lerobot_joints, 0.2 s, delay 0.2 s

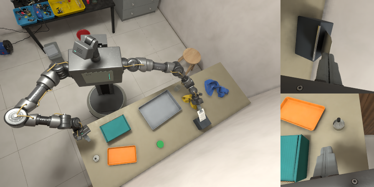R joints 105 33 -118 124 -43 -33 -40, 551 -137 169, 56 32 -77, 50 -87 0, 0. L joints 56 85 -116 49 36 10 30, 453 891 128, 88 30 -37, 35 11 93, 0. Torso joints 734. Base. Camera 630 86 1367, -31 19 -93, 17 97 14
{"right_j1.pos": 105.3, "right_j2.pos": 33.5, "right_j3.pos": -118.4, "right_j4.pos": 123.9, "right_j5.pos": -42.5, "right_j6.pos": -32.9, "right_j7.pos": -39.7, "right_grip.pos": 0, "left_j1.pos": 55.6, "left_j2.pos": 84.5, "left_j3.pos": -116.4, "left_j4.pos": 49.4, "left_j5.pos": 35.7, "left_j6.pos": 10.2, "left_j7.pos": 29.8, "left_grip.pos": 0, "t1.pos": 733.9, "forward.pos": 0.0, "left.pos": 0.0, "turn_left.pos": 0.0}

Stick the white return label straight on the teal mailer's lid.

{"right_j1.pos": 105.3, "right_j2.pos": 33.4, "right_j3.pos": -118.4, "right_j4.pos": 123.8, "right_j5.pos": -42.5, "right_j6.pos": -32.8, "right_j7.pos": -39.7, "right_grip.pos": 4, "left_j1.pos": 62.0, "left_j2.pos": 95.1, "left_j3.pos": -110.5, "left_j4.pos": 72.8, "left_j5.pos": 27.2, "left_j6.pos": 11.6, "left_j7.pos": 11.6, "left_grip.pos": 0, "t1.pos": 733.8, "forward.pos": 0.0, "left.pos": 0.0, "turn_left.pos": 0.0}
